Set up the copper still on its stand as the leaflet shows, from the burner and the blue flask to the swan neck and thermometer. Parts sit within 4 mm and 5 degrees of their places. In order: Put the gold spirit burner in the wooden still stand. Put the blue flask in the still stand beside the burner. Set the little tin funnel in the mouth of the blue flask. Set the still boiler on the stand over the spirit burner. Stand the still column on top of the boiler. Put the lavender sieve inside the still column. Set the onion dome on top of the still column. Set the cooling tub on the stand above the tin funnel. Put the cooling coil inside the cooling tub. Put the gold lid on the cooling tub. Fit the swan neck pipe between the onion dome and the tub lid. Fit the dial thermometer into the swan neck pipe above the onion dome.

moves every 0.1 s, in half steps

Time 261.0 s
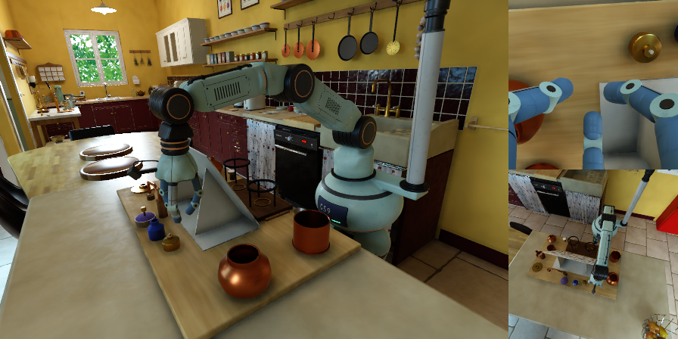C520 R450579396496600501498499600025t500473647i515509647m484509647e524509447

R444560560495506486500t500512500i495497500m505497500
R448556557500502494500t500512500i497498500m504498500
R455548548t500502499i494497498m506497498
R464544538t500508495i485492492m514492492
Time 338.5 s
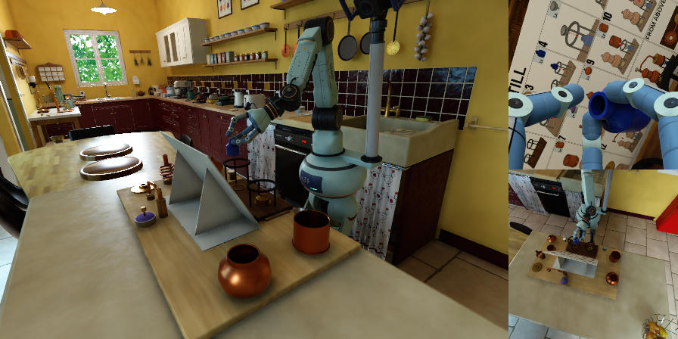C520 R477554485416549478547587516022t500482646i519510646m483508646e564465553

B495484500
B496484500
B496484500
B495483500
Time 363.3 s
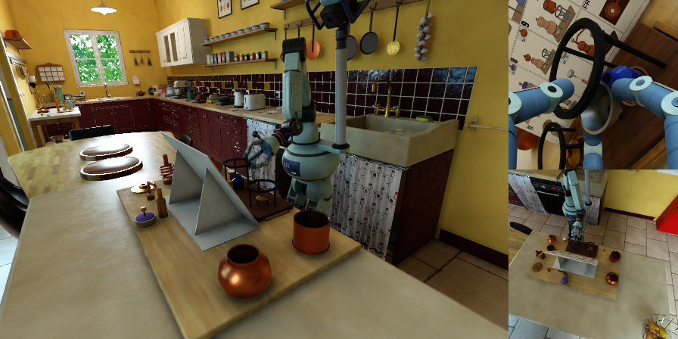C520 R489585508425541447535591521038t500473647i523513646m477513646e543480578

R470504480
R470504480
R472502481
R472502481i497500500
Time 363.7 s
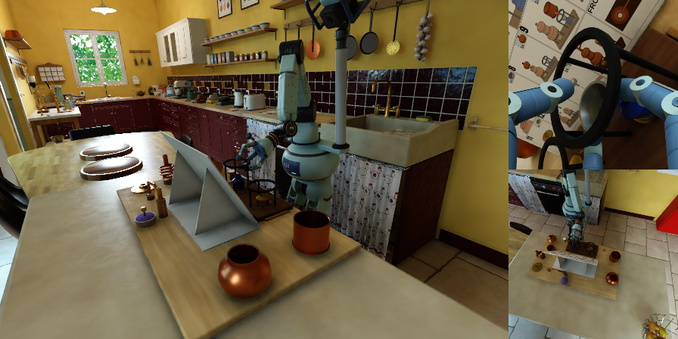C520 R482585504425541447535591521038t500473647i523513646m477513646e540482576

R475506483
R483514487i498500500m502500500
R489516493t500503499i497498499m503498499
R497516497
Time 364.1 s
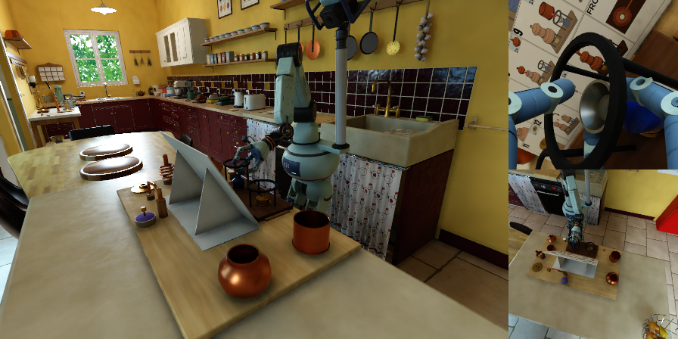C520 R479588502425541447535591521037t500474646i524513647m477513646e537485574

R500516498
R500516498
R500512498
R500510498
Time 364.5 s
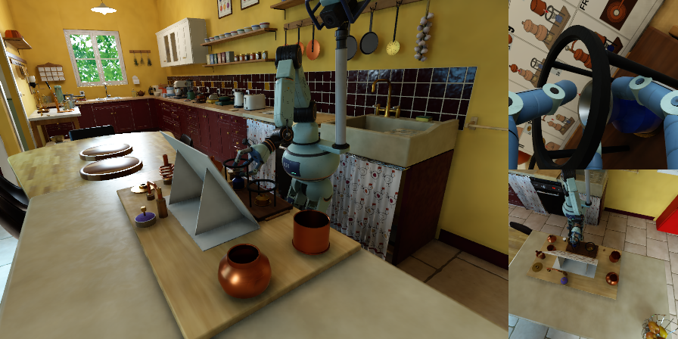C520 R479591502426541447535591521035t500475646i524512647m478511646e536487572

R499508498
R497506497m501501500
hold
hold
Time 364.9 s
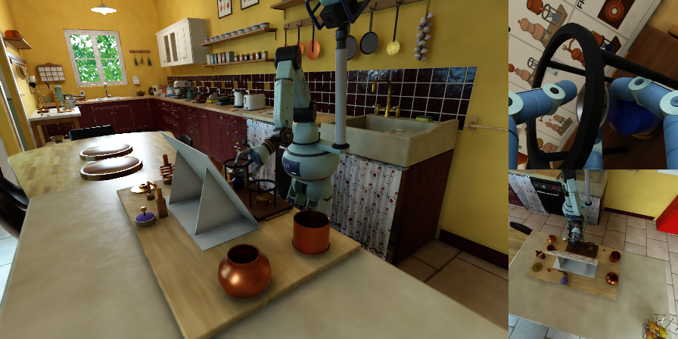C520 R479592501426541447535591521034t500475646i523512646m479512646e536488571

hold
hold
R500504500
R504508501
R509508504t500501500i497499499m502499500
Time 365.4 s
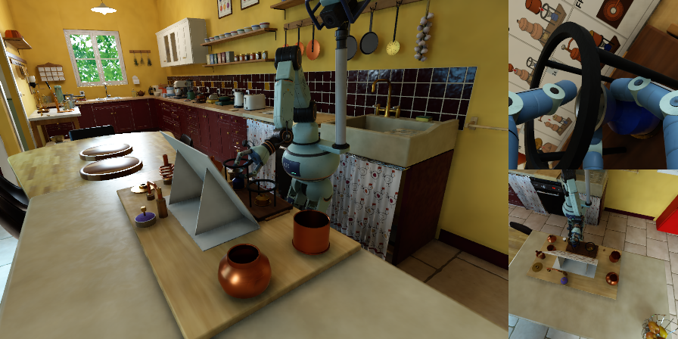C520 R479593501425541447535591521033t500475646i522512646m479512646e536488571

R514502510
R519496515t500499501i500501500m500501500
R521488516t500495501i503503501m496503501
R523480516t500493501i506504501m493504501
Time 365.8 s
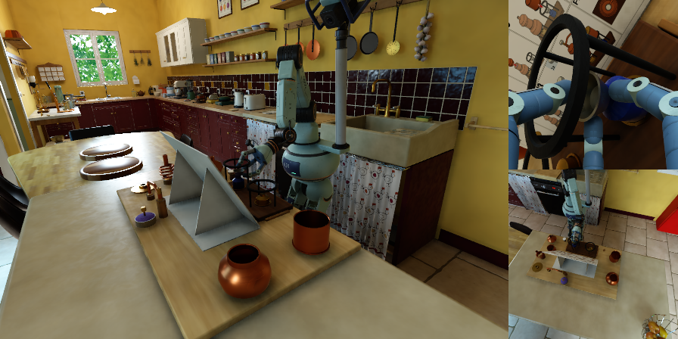C520 R483592504426541447535591521034t500474646i522512646m479512646e538486572

R525476517
R525476517
R524476518
R528478521
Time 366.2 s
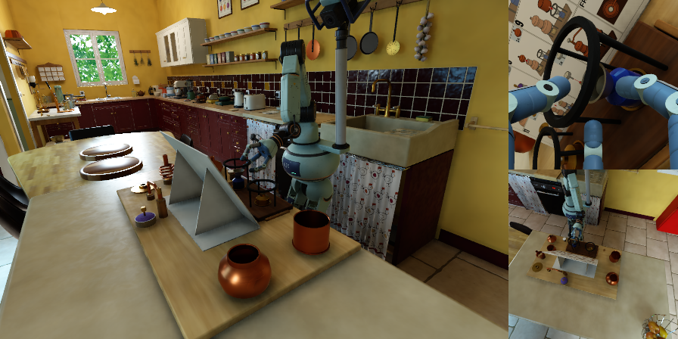C520 R488587508425541447535591521046t500469647i527516647m473515647e542481576

R533480523
R541488527
R544494530
R535496525
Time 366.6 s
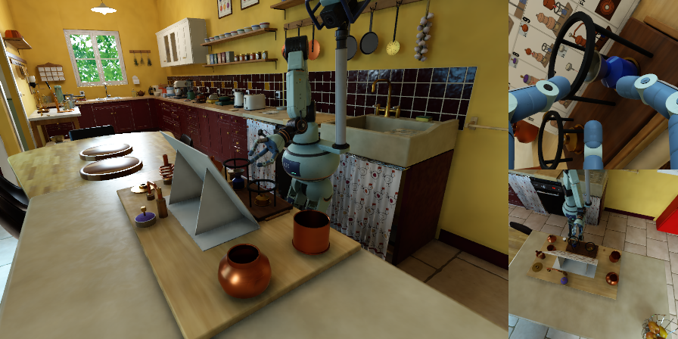C520 R497584514426541447535591521046t500469647i527516647m473515647e546477580

R524496518
R514500510
hold
hold
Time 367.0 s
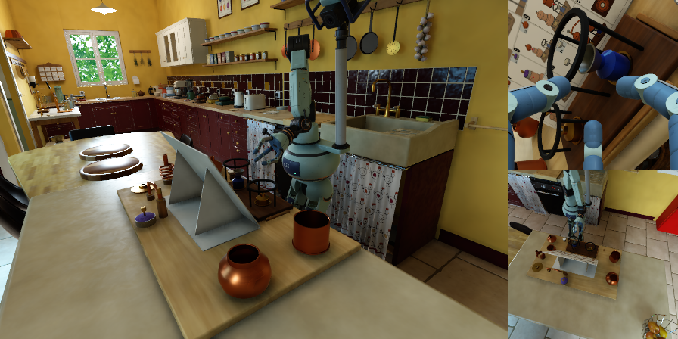C520 R500583516425541447535591521046t500469647i527516647m473515647e548476581

hold
R488498491505500497500
R476498482508500494500
R470500478508500494500
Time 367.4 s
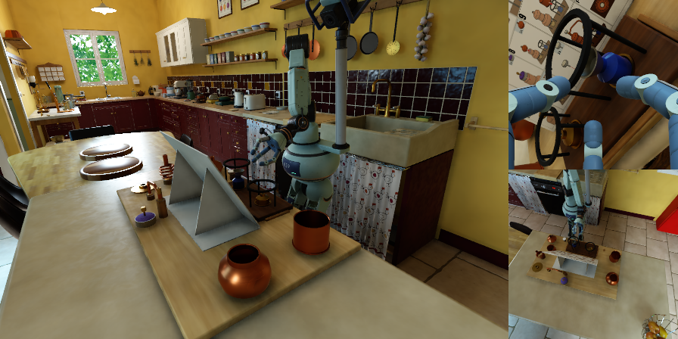C520 R497583514427545449538589525046t500469647i527516647m473515647e547476582

R470502478505500495500
R469504478
R470506478
R472512481
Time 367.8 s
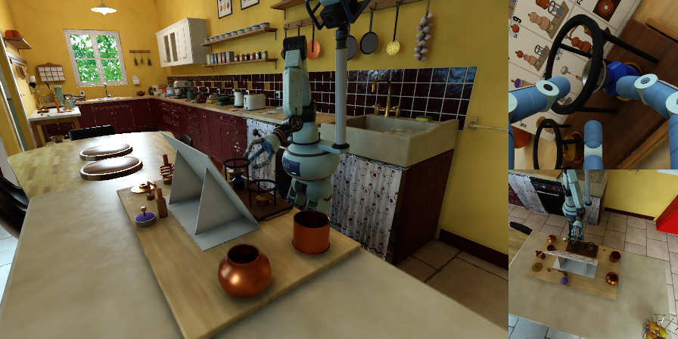C520 R490585509427547450539588526046t500469647i527516647m473515647e544478581

R474518481
R477518484
R483518487
R486516490
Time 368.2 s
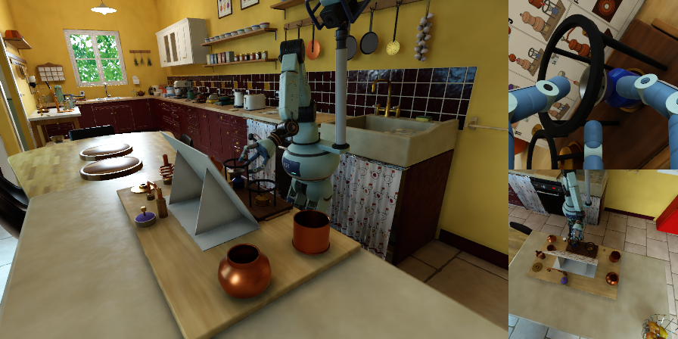C520 R486589506427547450539588526046t500469647i527516647m473515647e541481577

R489516493
R495510497
hold
hold
Rt500506500i495497500m506497500
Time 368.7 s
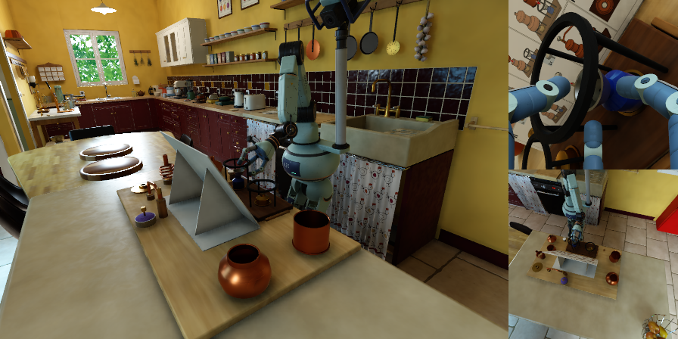C520 R485590505427547450539588526046t500469647i527516647m473515647e540483575

Rt500502499i498498499m503498499
Rt500503499i496498499m504497499
Rt500505500i496497500m505497500
Rt500504500i497498500m504498500
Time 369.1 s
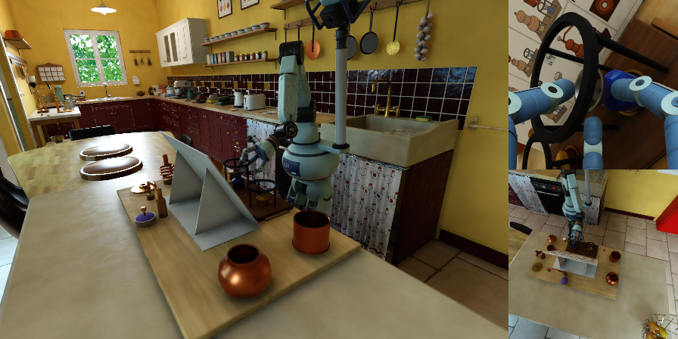C520 R485590505427547450539588526034t500475646i522513646m479512647e540483575

Rt500504500i497498500m504498500
Rt500504500i496498500m503498500
Rt500499500i499500500m501500500
Rt500502499i497499499m503498499
Rt500502500i498499500m501500500
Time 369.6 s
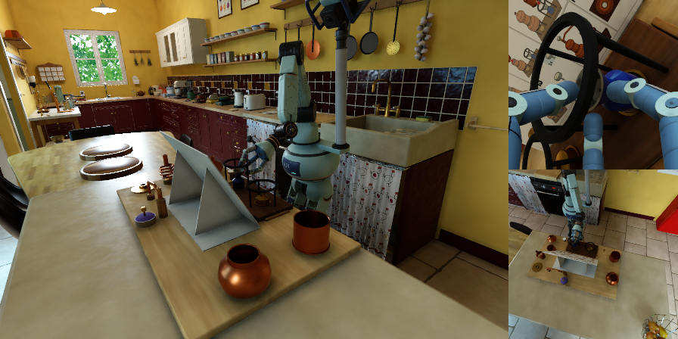C520 R485590505427547450539588526028t500477646i519511646m482510646e540483575

Rt500503500i497498499m503498499
hold
R498500500t500499500i501500500m499500500
R496502499t500501500i499499500m502499500
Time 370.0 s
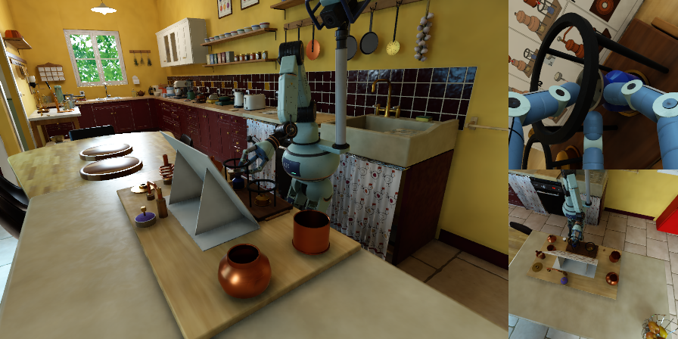C520 R484590505427547450539588526023t500479646i517510645m484509646e539483575

R495506497t500499500i502501501m499501501
R495506495t500502500i499499500m502499500
R495502497t500500501i500500501m498501501
R497500497i500500501
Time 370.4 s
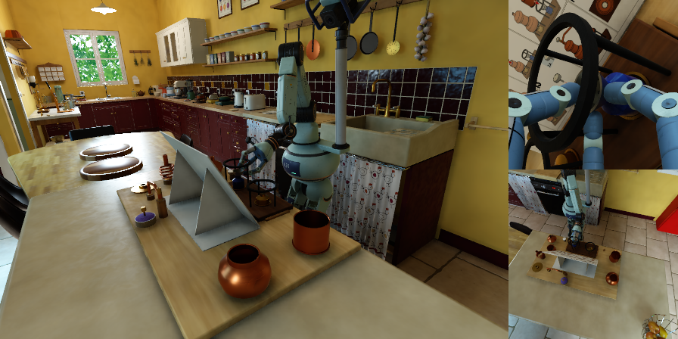C520 R483591504427547450539588526022t500480647i517509646m484509646e539484574

R497500497
hold
R498500500
hold
hold
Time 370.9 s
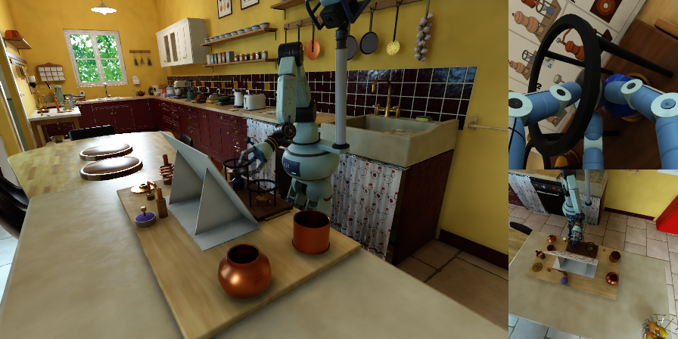C520 R483591504427547450539588526024t500480647i517510647m483510647e538484574

R503498503t500495500i504503500m495503500
R507498506t500489500i509506500m490506500
R509498506
R509498504
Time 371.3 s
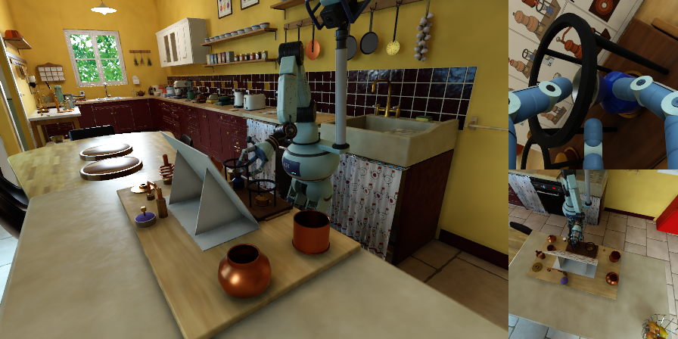C520 R484591505427547450539588526043t500470647i525515647m474515647e539484575

hold
R503498503
R507488506i501500500
R514476510
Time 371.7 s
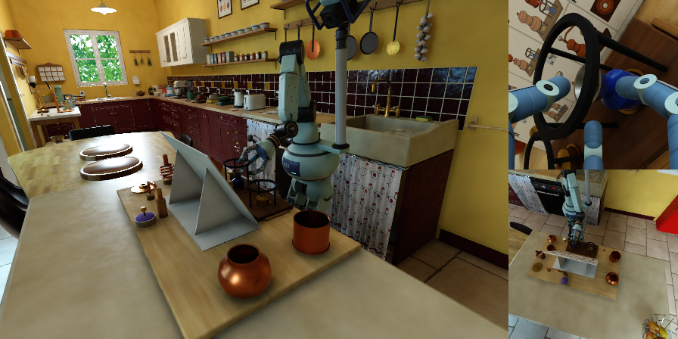C520 R486589506427547450539588526046t500469647i527516647m473516647e540482576

R521474516502500500500
R526476519
R530482520
R531486522
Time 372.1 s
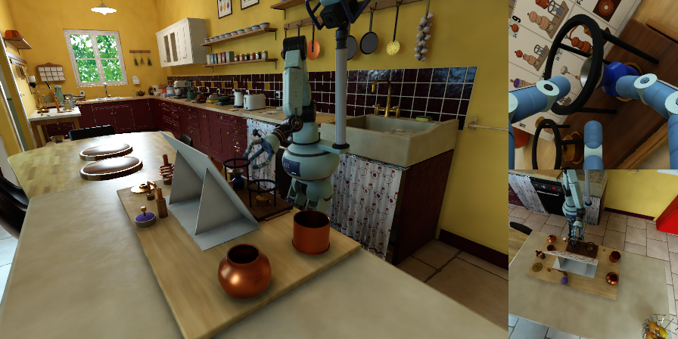C520 R492584510427547450538588527046t500469647i527515647m473516647e544478581

R531492522
R531496522
R530498520
R529498518
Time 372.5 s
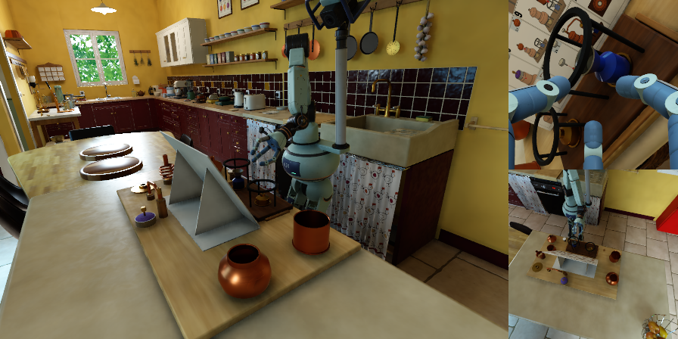C520 R498583515427547450539588527046t500469647i527515647m473516647e547475583

R516498510
hold
R498500500
hold
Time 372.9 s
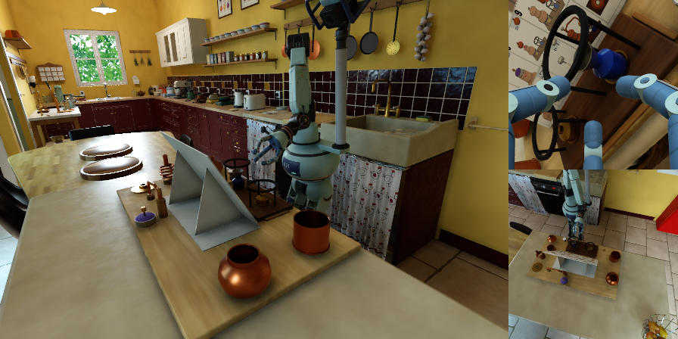C520 R500583515427547450539588527046t500469647i527515647m473516647e548475584

R500500500t500495500i504503500m496502500
R503500503499506498500t500483500i515509500m486508500
R505498503495512495500t500472500i524514500m476514500
R509496504494518490500t500464499i531518499m469518499
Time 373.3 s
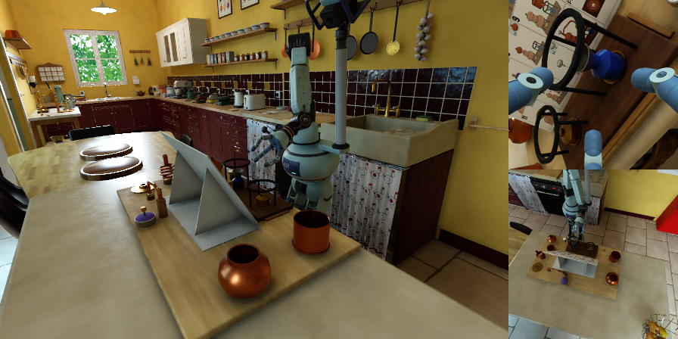C520 R500583516426548453543588522086t500448648i543525648m457525648e549474584

R511496507493522488500t500467499i531518499m468518499
R512496511491526485500t500477499
R514494512491530485500t500491500
R514492512490530483500t500496500
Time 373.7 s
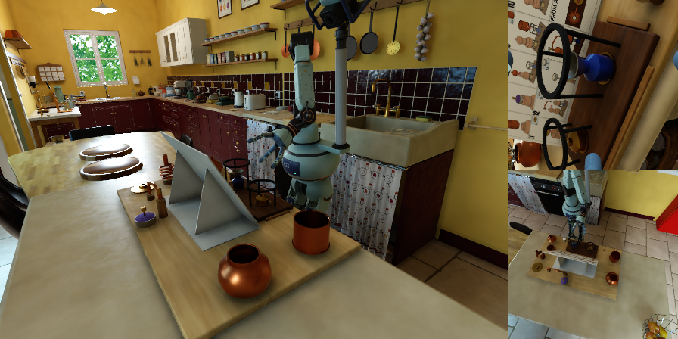C520 R503582519423553466555583507142t500420647i570540646m430540646e552473585

R514492512488530483500t500498500
R511492513488532483500
R511492513488532483500t500501500
R511492513486530482500t500501500
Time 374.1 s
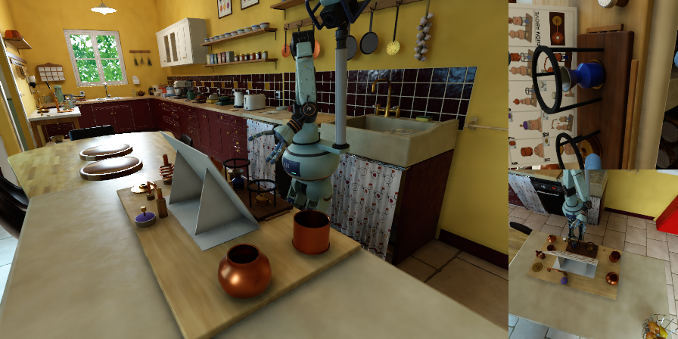C520 R506580522424561478565575484142t500419647i570541646m429540646e554472588

R511492513486530482500
R511492513486528480500
R511490513486528480500
R509490513486530482500
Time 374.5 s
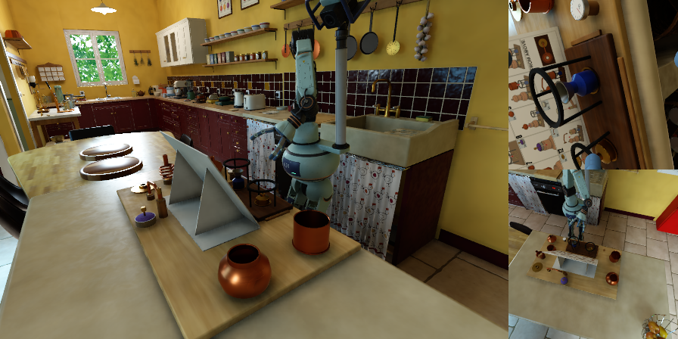C520 R508578525430570487569562462142t500419647i570541646m429540646e554470592

R509490513484530482500
R509492513484528482500
R511492515485528480500
R511492515485526480500
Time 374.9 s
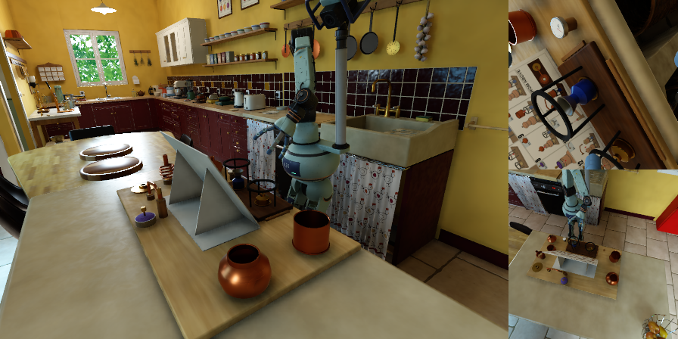C520 R511577528438578492566546441142t500419647i570541646m429540646e554468596

R509492513484526482500
R509492513482528481500
R511492513482528481500
R511492515482526481500
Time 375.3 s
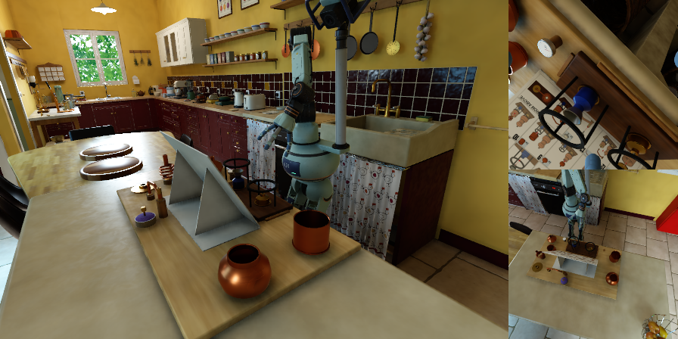C520 R513575531448585493557528423142t500419647i570541646m429540646e553466602

R511494515482526481500
R511494515482526481500
R511494513482526481500
R513496514481526479500
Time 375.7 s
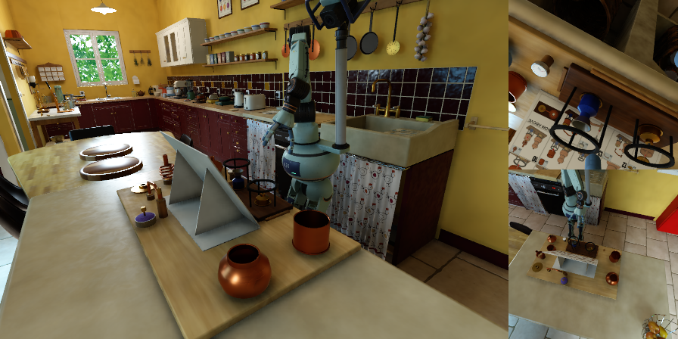C520 R516574534459591489544509411142t500419647i570541646m429540646e553464608

R513496516481526479500
R510496517482524481500
R509498513484522483500
R510500511485518486500
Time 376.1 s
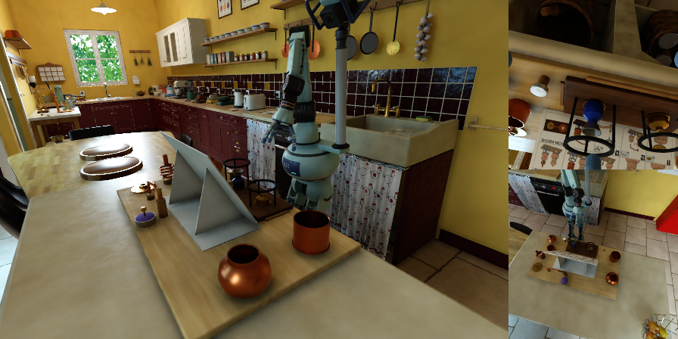C520 R519574537469594483527491404142t500419647i570541646m429540646e554463615

R508502510487516486500
R504500507490512489500
R505502505494508492500
R503502503497504497500
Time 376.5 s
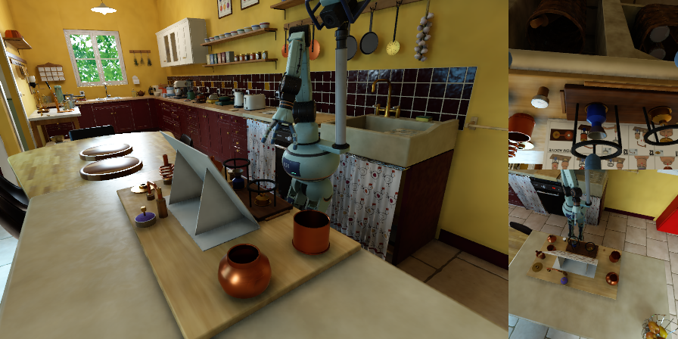C520 R520574538474594479519483403142t500419647i570541646m429540646e555462619

hold
hold
hold
B504503500
B510508500
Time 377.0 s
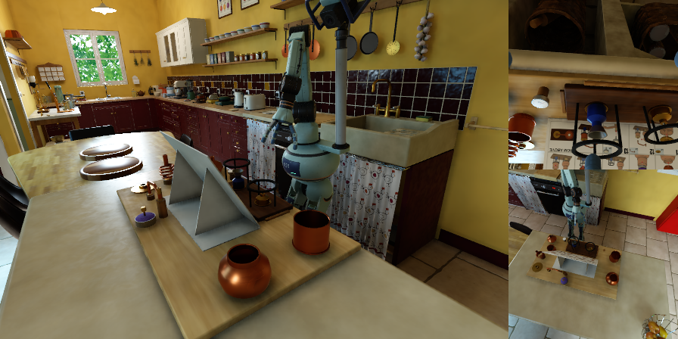C520 R520574538474594479519483403142t500419647i570541646m429540646e555462618

B517514500
R498502493 B523520500
B529525500
B534528500
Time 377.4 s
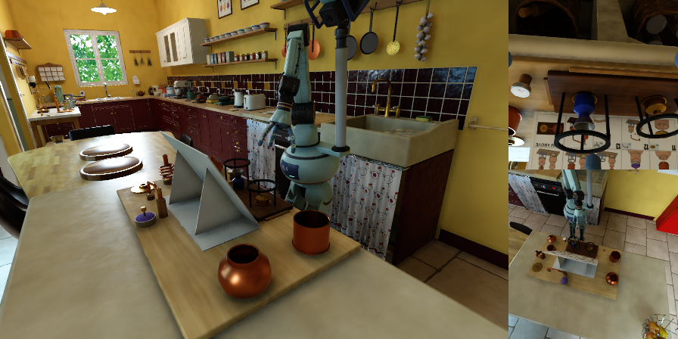C520 R516574524474594479519483403142t500419647i570541646m429540646e551462607

B538532500
B540534501
B543536501
B543535500
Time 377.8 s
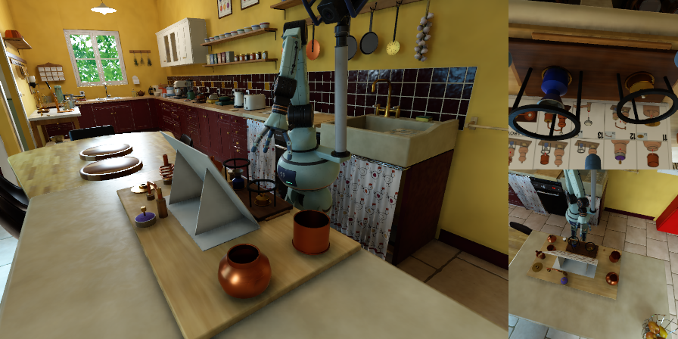C520 R510574501474594479519483403142t500419647i570541646m429540646e545462585

B542535500
B540534500
B537531500
B534528500
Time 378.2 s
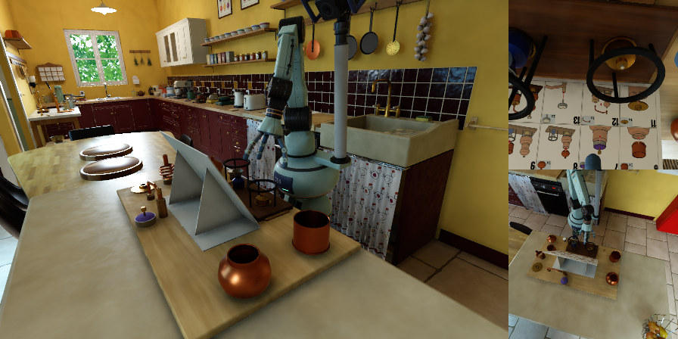C520 R503574480474594479519484403142t500419647i570541646m429540646e538462563

B529524500
B523520500
B517514500
B510508500
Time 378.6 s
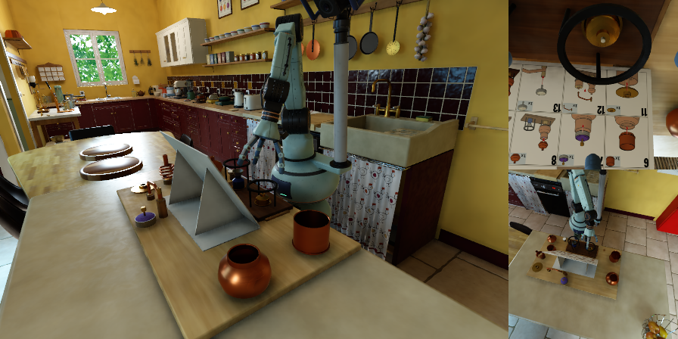C520 R500574468474594479519484403142t500419647i570541646m429540646e534462549

hold
hold
hold
hold
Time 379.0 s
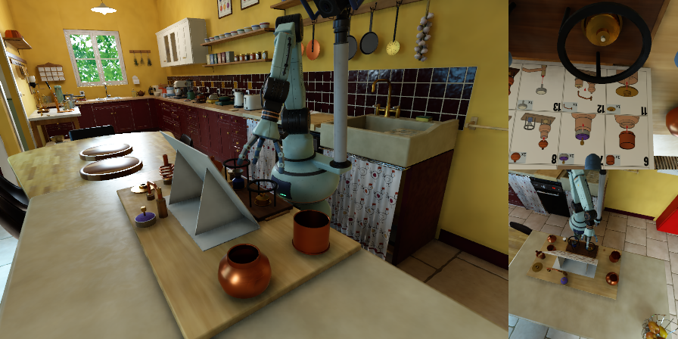C520 R500574468474594479519483403142t500419647i570541646m429540646e534462549

hold
hold
hold
R500496485500506498500
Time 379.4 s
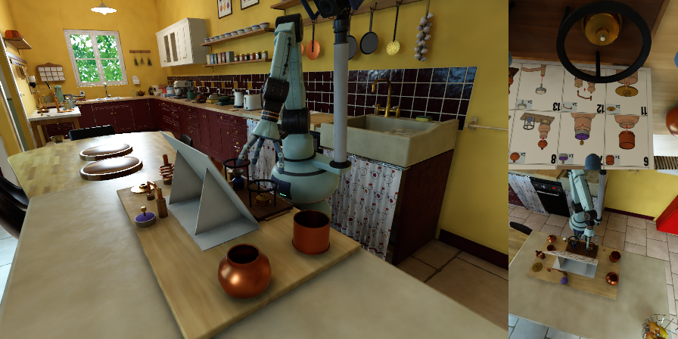C520 R500574468474594479518483403142t500419647i570541646m429540646e534462549

R498490468501512494500
R500486451500518492500
R503480439501524490500
R508476428499530487500
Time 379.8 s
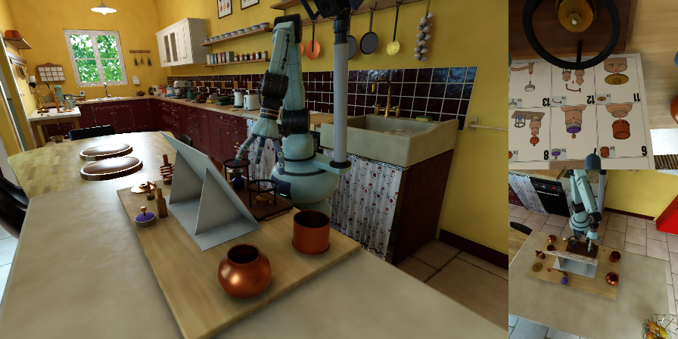C520 R500570457477596484502484401142t500419647i570541646m429540646e532463541

R512474419499534487500
R515474415497534487500
R519474416495534486500
R519476418495534486500
